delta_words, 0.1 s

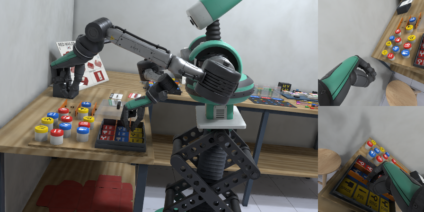R -57 432 1130, -9 100 -2, -99 -9 -5, 0, tips 15 39 124, 24 53 125, 6 53 125, -10 43 56, -22 42 51. L -229 252 884, -1 100 0, 86 1 -51, 0, tips 16 -42 124, 24 -51 125, 7 -51 125, -10 -41 60, -22 -40 54. Camera 1298, 4 28 96, 99 -13 0

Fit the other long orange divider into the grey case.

R down 3 tipaway 1t502513495i499493497m500494497r500500500l500500500 L right 0t501497499i499502499m499502499r500500499l501500500
